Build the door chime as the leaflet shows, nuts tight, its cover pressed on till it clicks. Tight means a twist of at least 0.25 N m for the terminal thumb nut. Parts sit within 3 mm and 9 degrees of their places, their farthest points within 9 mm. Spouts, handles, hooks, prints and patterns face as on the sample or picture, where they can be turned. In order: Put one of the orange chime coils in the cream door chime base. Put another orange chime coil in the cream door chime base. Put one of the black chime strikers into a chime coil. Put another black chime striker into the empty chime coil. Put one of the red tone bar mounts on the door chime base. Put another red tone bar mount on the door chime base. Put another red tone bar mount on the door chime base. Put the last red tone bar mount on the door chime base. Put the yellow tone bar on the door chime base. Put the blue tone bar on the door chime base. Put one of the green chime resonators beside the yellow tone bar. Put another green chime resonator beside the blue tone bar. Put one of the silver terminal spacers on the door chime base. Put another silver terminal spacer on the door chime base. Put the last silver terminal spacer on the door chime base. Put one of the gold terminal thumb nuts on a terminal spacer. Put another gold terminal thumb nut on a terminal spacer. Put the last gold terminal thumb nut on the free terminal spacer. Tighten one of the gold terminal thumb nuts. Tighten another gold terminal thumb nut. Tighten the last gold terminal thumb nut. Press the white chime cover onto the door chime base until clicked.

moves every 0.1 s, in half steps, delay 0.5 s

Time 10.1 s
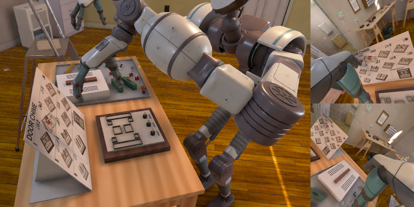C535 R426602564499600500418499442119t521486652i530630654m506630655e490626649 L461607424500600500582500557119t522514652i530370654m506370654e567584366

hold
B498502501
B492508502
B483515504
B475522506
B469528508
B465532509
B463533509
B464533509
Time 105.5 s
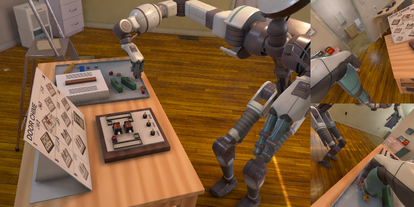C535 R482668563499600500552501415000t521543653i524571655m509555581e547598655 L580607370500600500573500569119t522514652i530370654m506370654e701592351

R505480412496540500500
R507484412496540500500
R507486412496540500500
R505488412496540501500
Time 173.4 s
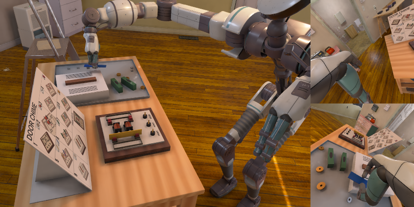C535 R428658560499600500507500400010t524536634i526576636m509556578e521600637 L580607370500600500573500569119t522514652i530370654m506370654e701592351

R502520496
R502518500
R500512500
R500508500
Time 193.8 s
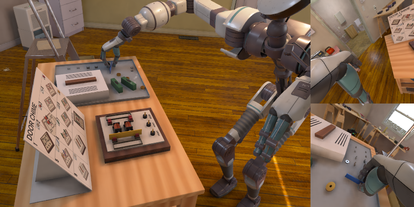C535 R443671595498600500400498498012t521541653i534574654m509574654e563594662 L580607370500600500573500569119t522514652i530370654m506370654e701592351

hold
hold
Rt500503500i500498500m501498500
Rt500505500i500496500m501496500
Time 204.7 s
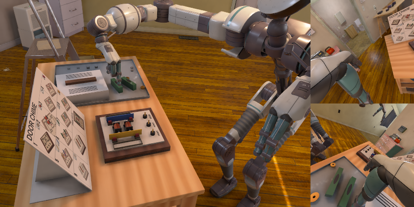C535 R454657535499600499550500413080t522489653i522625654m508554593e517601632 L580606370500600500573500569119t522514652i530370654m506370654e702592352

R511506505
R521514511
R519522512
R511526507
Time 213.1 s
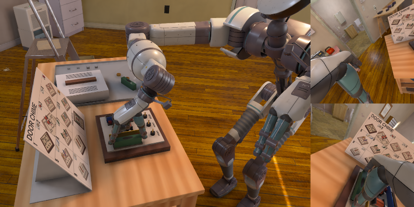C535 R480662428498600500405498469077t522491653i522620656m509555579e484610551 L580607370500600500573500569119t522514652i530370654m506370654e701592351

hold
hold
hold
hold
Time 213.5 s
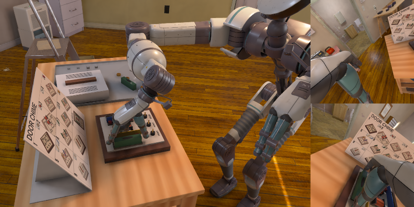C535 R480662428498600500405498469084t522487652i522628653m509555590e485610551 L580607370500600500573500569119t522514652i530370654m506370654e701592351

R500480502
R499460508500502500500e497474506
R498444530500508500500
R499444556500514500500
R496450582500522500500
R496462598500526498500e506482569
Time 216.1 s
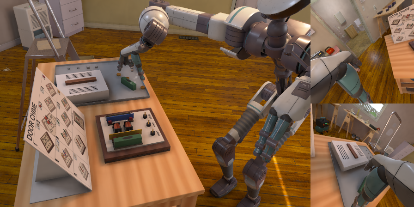C535 R476647528499600500419499558084t522487652i522627654m509555592e510600624 L580607370500600500573500569119t522514652i530370654m506370654e701592351

R499530510
R500510502
hold
hold
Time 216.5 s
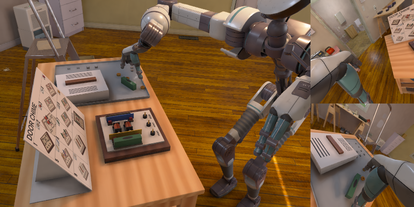C535 R476656547499600500430499572084t522487652i522627654m509555593e522600638 L580606370500600500573500569119t522514652i530370654m506370654e701592351

hold
hold
hold
hold
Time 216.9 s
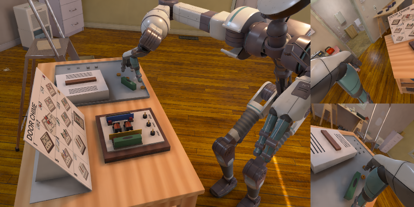C535 R475661549499600500432499573084t522487652i522627654m509555593e525600640 L580607370500600500573500569119t522514652i530370654m506370654e701592351

R491506493
R482514486
R482524486500500498500
R489528491
R496526498
R500522500
R502518500
R500514500
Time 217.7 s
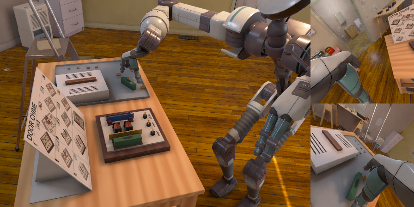C535 R474662548499600500432499573084t522487652i522627654m509555593e523600638 L580606370500600500573500569119t522514652i530370654m506370654e701592351

R500508500
hold
hold
hold
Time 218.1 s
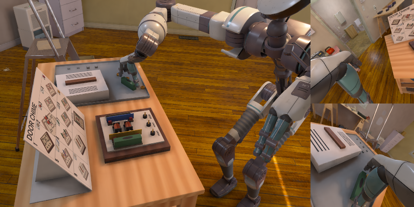C535 R472668546500600500432500573084t522487652i522627654m509555593e521601636 L580607370500600500573500569119t522514652i530370654m506370654e701592351

Rt500506501i500497501
Rt500509501i500495501
Ri500495501
Rt500506500i500495500
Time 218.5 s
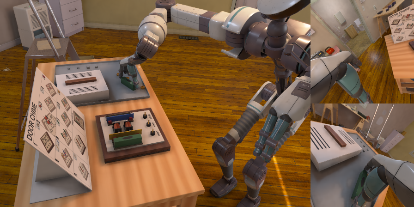C535 R472670546500600500432500573084t522487652i522627654m509555593e521602636 L580607370500600500573500569119t522514652i530370654m506370654e701592351

Rt499505500i499495500
Rt499506500
Rt500503500i500498500
Rt501508501i501493501m500500498
Rt501513502i501487502m500499496
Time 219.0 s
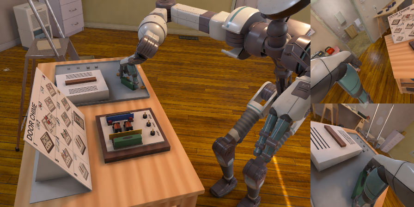C535 R472670546500600500432500573072t522495653i522622655m509555593e521602636 L580607370500600500573500569119t522514652i530370654m506370654e701592351

Rt501515502i501485503
Rt500516501i500483502m500500496
Rm500500496
Rm500500496
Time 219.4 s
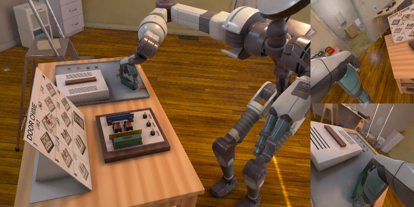C535 R472670546500600500432500573068t521498653i521620654m509555592e521602636 L580607370500600500573500569119t522514652i530370654m506370654e701592351

Ri501485501m500500496
hold
R500496500m500500496
R500482498
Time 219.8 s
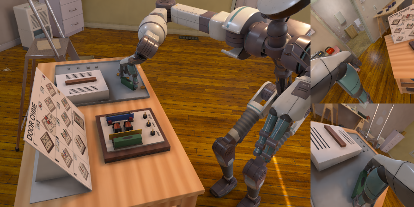C535 R472670546500600500432500573066t522500654i522618655m509554588e521602636 L580607370500600500573500569119t522514652i530370654m506370654e701592351

R499468492500498500500m500501497
R499462476500490500500
R497462457500482500500
R496466435500472500500m500501499
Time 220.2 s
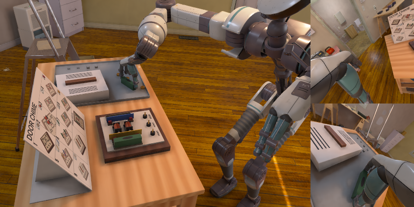C535 R472670546500600500432500573066t521499653i521617655m509554583e521602636 L580607370500600500573500569119t522514652i530370654m506370654e701592351

R494470421500466500500e461500459
R494478415500464500500
R495480413500464500500
R495486413500462500500
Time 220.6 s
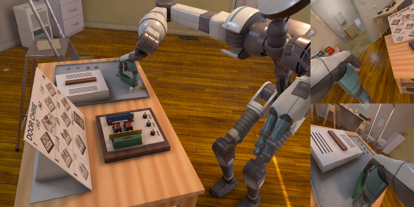C535 R472663543500600500428500570067t521499653i521617655m509555580e520601636 L580606370500600500573500569119t522514652i530370654m506370654e701592351

R495488413500462500500
R494490415500462500500
R494492415498464500500
R494494415498464502500
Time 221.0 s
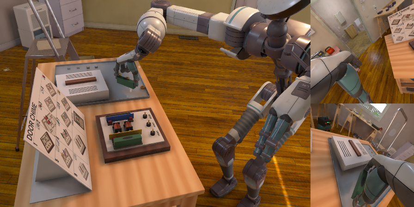C535 R471657526500600501414499550067t521499653i521617655m509556579e513602628 L580607370500600500573500569119t522514652i530370654m506370654e701592351

R495494413498462502500e473498456
R495496413498462500500e474496452
R494496415498464500500e476498453
R494498415498464502500
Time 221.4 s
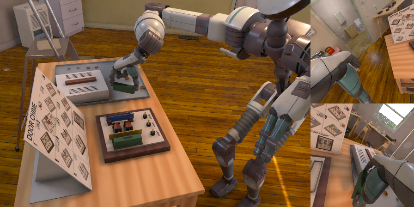C535 R470655508500600502403499525067t521499653i521617655m509556579e505603617 L580607370500600500573500569119t522514652i530370654m506370654e701592351

R494498417498464502500
R495500427498468500500
R497504441498474500500
R498516466498484500500
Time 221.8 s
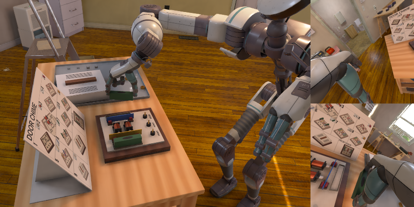C535 R469654490499600502400499498067t521499653i521617655m509556579e499603607 L580607370500600500573500569119t522514652i530370654m506370654e701592351

R499524488
hold
hold
R500500500
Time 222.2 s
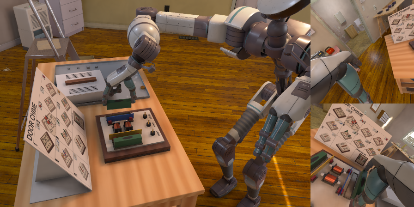C535 R468653473498600502404499474067t521499653i521618655m509556579e494604597 L580607370500600500573500569119t522514652i530370654m506370654e701592351

hold
hold
R500512500498500502500
R500522500e501502504
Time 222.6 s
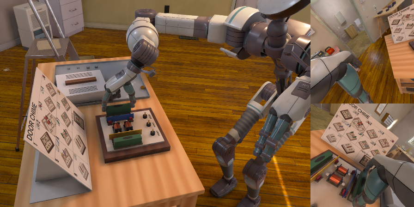C535 R468656470498600501405499469067t521499653i521617655m509556579e493606594 L580607370500600500573500569119t522514652i530370654m506370654e701592351

R500526500
R500520500
R500516500
R500512500
R500508500
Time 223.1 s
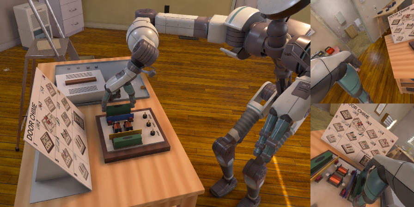C535 R468657470498600500405498469067t521499653i521617655m509556579e493606595 L580607370500600500573500569119t522514652i530370654m506370654e701592351

hold
hold
Rt500508501i500492501
Rt500499500i500499500
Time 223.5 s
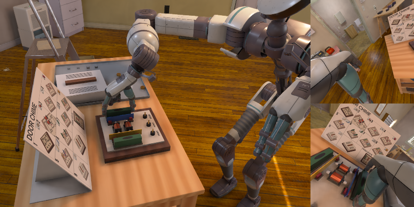C535 R468662470497600500405498469067t521499653i521617655m509556579e493607595 L580607370500600500573500569119t522514652i530370654m506370654e701592351

Ri500501500
Rt500499500
R500500500i500501500
Rt500499500
Rt500495500i500504500m500500501
Rt501491499i501507499m500499506
Rt501491499i501508499m500498509
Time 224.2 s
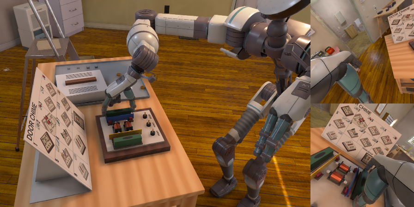C535 R468663470498600500405498469070t521497653i521620654m509556579e493607595 L580607370500600500573500569119t522514652i530370654m506370654e701592351

Rm500498509
Rt500498500m500500507
Rm500500505
hold
Rm500500502
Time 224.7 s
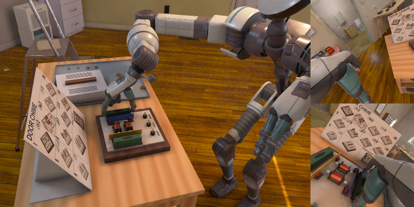C535 R468663470498600500405498469077t521492653i521624654m509556581e493607595 L580607370500600500573500569119t522514652i530370654m506370654e701592351

hold
hold
R500486500
R500472500
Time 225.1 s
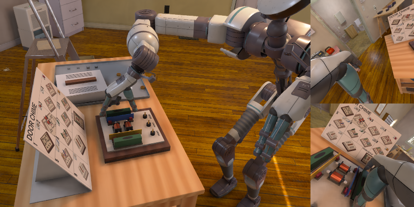C535 R468663470497600500405498469085t522487652i522629653m509554591e493607595 L580607370500600500573500569119t522514652i530370654m506370654e701592351

R500458500
R500456500
R500470500
hold
hold
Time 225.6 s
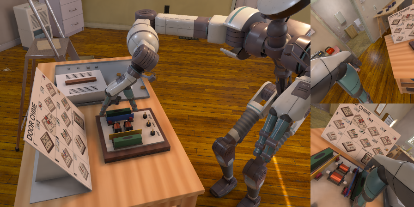C535 R467661470497600500405497469084t522487652i522629653m509554593e493607595 L580607370500600500573500569119t522514652i530370654m506370654e701592351

hold
hold
hold
hold
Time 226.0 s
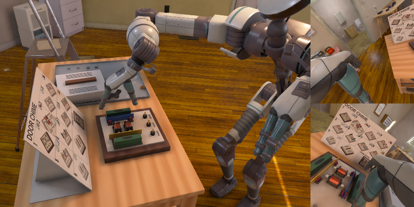C535 R468654470497600500405497469084t522487652i522629653m509554593e493605595 L580607370500600500573500569119t522514652i530370654m506370654e701592351

Rt500499500
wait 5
R494486513t500505502i500497501
R486474531t500509502i500494502e512484530
R479472556t500511501i500491501e524480553
R473478575t500511500i500490501
R464484592t500510500i500490500
